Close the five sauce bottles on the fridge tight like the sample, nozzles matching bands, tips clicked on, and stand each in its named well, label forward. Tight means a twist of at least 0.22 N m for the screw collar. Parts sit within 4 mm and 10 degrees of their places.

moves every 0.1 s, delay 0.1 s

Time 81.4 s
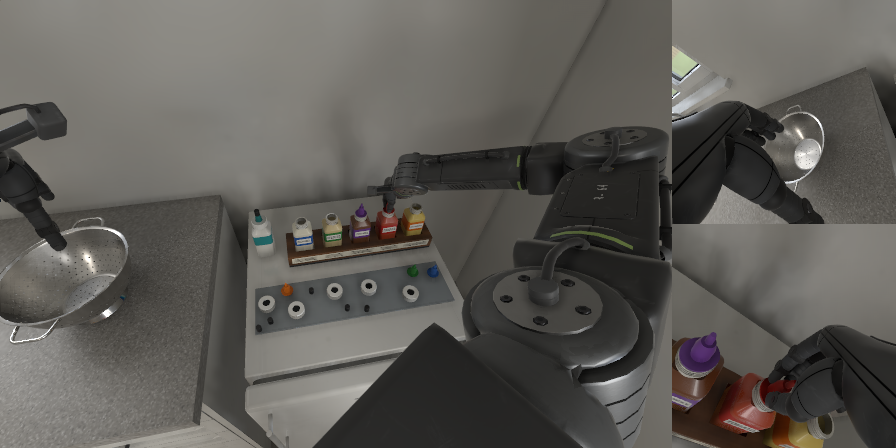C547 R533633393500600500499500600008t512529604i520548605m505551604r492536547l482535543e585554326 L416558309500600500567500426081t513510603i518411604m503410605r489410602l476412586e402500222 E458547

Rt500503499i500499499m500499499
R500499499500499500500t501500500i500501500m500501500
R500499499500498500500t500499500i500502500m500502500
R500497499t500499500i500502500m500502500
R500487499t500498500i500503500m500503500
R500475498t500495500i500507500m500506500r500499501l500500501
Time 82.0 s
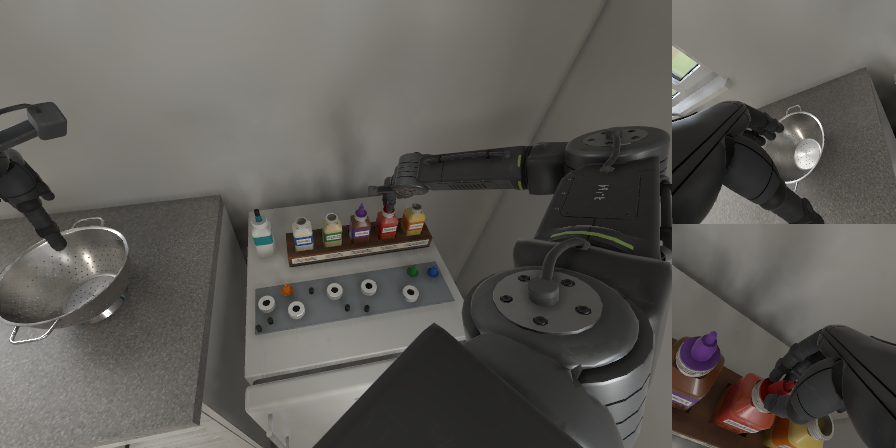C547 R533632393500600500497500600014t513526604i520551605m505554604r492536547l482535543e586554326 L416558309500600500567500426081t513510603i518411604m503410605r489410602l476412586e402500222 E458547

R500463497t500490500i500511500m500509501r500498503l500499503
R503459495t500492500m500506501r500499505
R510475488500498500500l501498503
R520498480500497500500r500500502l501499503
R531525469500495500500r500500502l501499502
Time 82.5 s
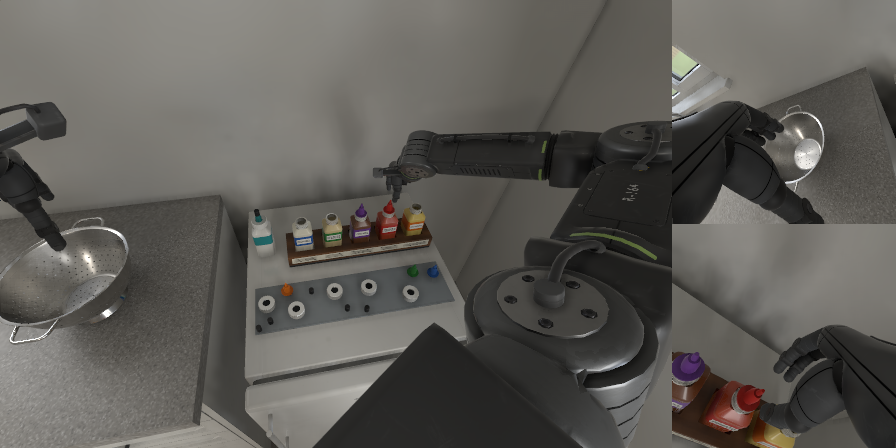C547 R536621390500600500496500600032t513517604i520562605m505562605r492534552l482533547e591549321 L416558309500600500567500426081t513510603i518411604m503410605r489410602l476412586e403500222 E458547

R539541462500494500500
R543551456500494500500r500500502l500500501e517494480
R544553454500494500500l500500501
R543553454500494500500r500500502
R541550457499494500500l500500501
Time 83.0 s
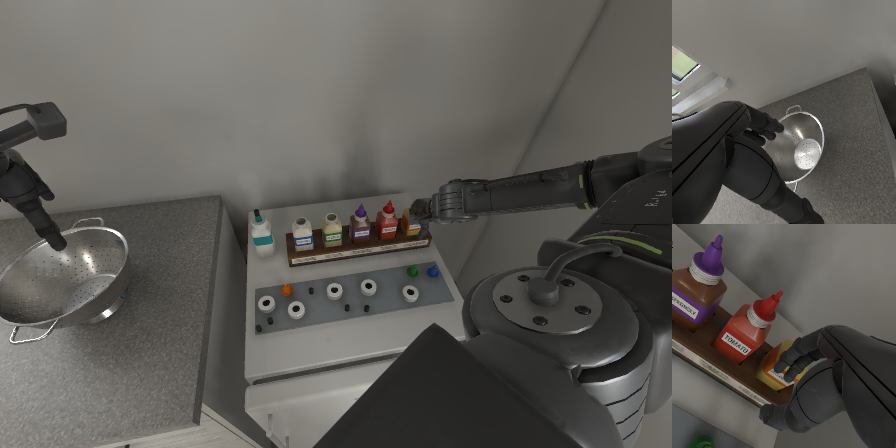C547 R553641373500600501487499599032t512517604i520562605m505562605r492534555l482532549e598546312 L416558309500600500567500426081t513510603i518411604m503410605r489410602l476412586e402500222 E458547

R533540465499495500500
R523528475499496500500
R512515486
hold
hold
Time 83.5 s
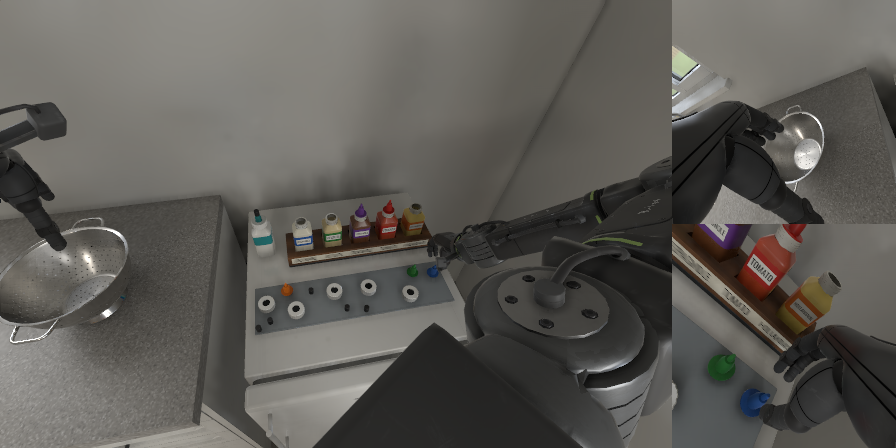C547 R563653364500600500482500598032t512517604i520562605m505562605r492534556l482532550e599548311 L416558309500600500567500426081t513510603i518411604m503410605r489410602l476412586e402500222 E458547

hold
R500505499t500503500i500498500m501497500
R501512499t500505500i500495500m501495500
R501518499t500505500m500495500
R500520499t500504500i500495500m500495500
R500519499t500504500i500495500m500495500
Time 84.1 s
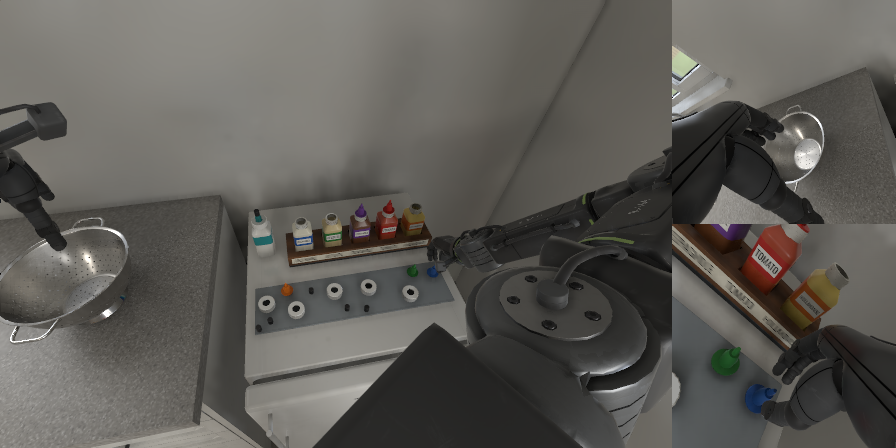C547 R563657364500600500482500598024t513521604i520558605m506557605r492534556l482532550e597550313 L416558309500600500567500426081t513510603i518411604m503410605r489410602l476412586e402500222 E458547

R499515499t500504500i500495500m500494500
R500509498t500504500i500495500m500494500
Rt500504500i500495500m500494500
Rt500505500i500495500m500499500
Rt500499500i500495500
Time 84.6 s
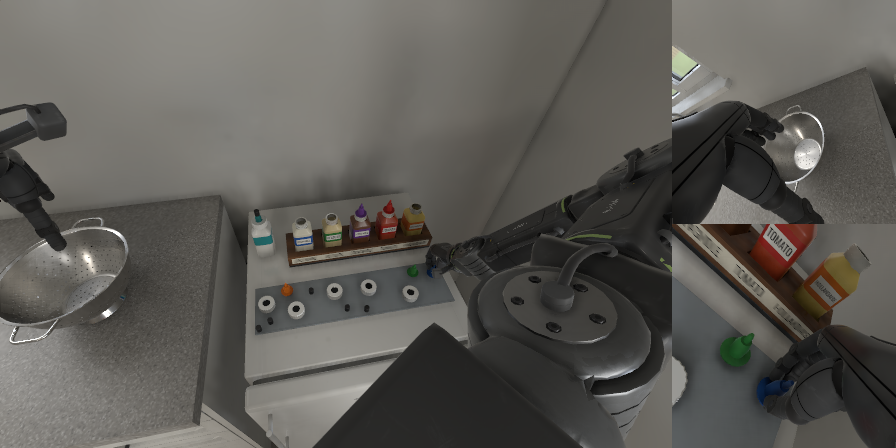C547 R563663364500600500482500598011t513526605i520550606m506550606r492534556l482532550e594553317 L416558309500600500567500426081t513510603i518411604m503410605r489410602l476412586e402500222 E458547

Rt500504498i499498499m500496498
R500499499t501509497i499497498m499493497r500500498l500501499
R500495499t501511497l501500498
R499490499i499497499r500500497l501500498
R497481499t500509498l501500498e507489492 Le501500501
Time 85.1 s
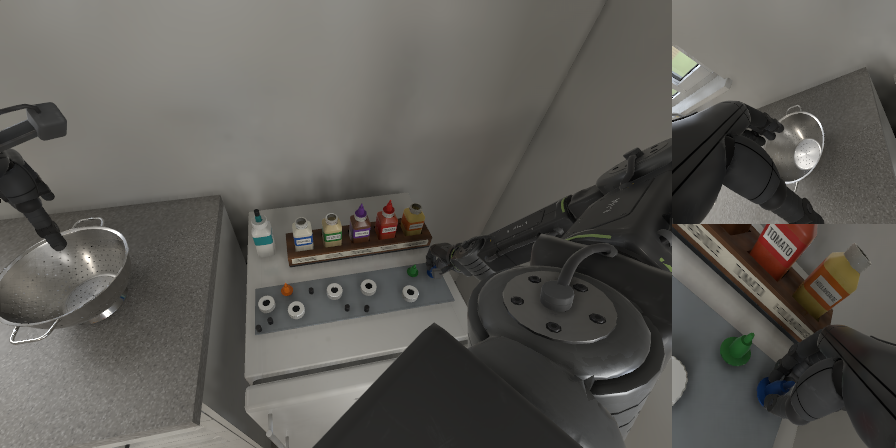C547 R563662364500600500482500598009t513527604i520549605m505548605r492534554l483533549e595553316 L416558309500600500567500426081t513510603i518411604m503410605r489410602l476412586e402500222 E458547

R493473500i499496499r500500498l500500498
R479466503r499500498l500500498
R463463507t500510497r499500498l500500498
R447462511t500511496i499495498r500500498l500500498
R436463513t500512496i499494498m500494498r500500498
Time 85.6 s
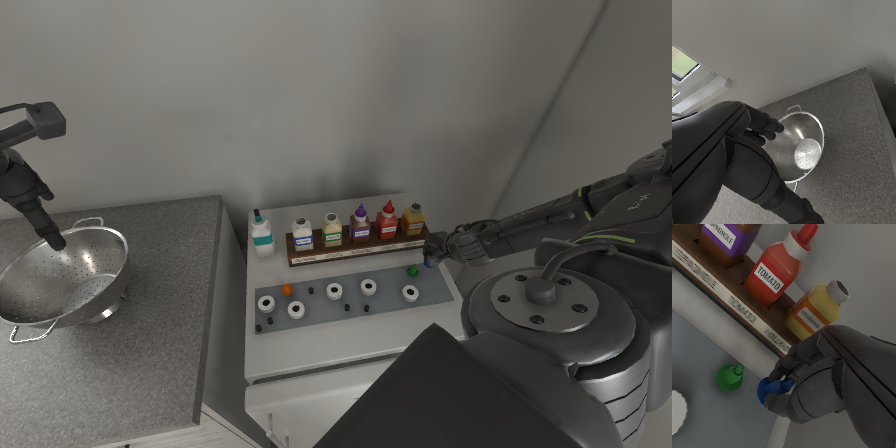C547 R555650366500600500482500598009t513527605i520549605m505548605r491534551l482533546e596548314 L416558309500600500567500426081t513510603i518411604m503410605r489410602l476412586e402500222 E458547

R430463514r500501498l500501498
R428464514r500501498
R428464514
R428466514
R428472514
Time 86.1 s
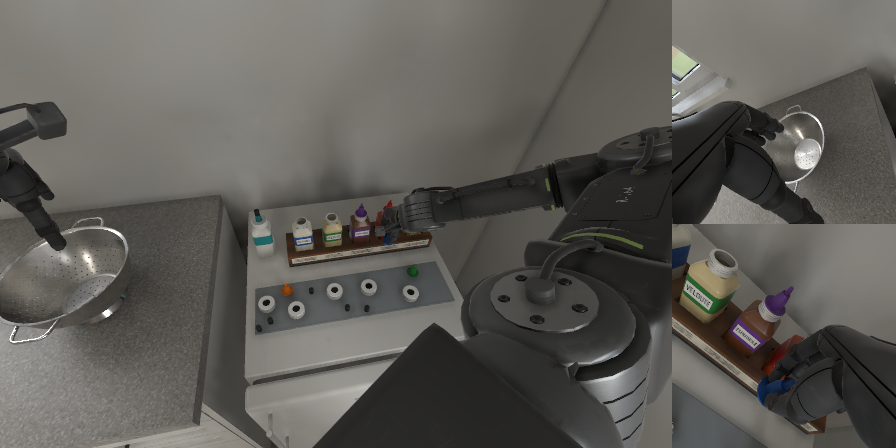C547 R525634372500600500482500598009t513528604i520549605m505549606r492535548l482534543e588553324 L416558309500600500567500426081t513510603i518411604m503410605r489410602l476412586e403500222 E458547

R428479514m500493497r500501499l500501500
R428488514
R429494514e442519532
R430499514e440516528
R435500513e439510524
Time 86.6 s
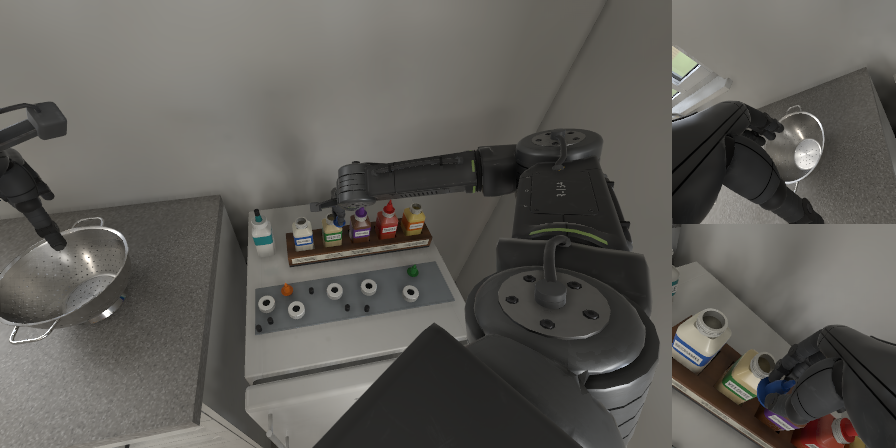C547 R494628379500600499482501598009t513528604i520549605m505549606r492536547l482535543e566561337 L416558309500600500567500426081t513510603i518411604m503410605r489410602l476412586e403500222 E458547

R448500510
R464500506
R481499503
R492499500
hold
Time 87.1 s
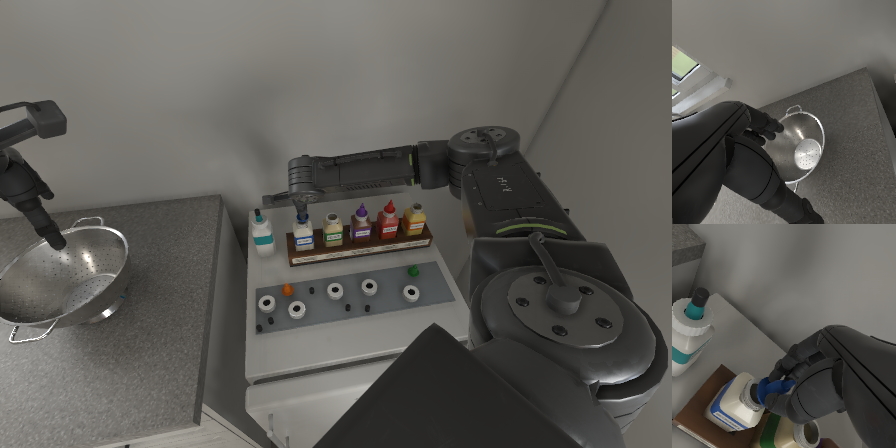C547 R477628382500600499482501598009t513528604i520549605m505549606r492536547l482535543e552563342 L417557309500600500567500426081t513510603i518411604m503410605r489410602l476412586e403500222 E458547

hold
hold
R500502499
R500504500
R500506500
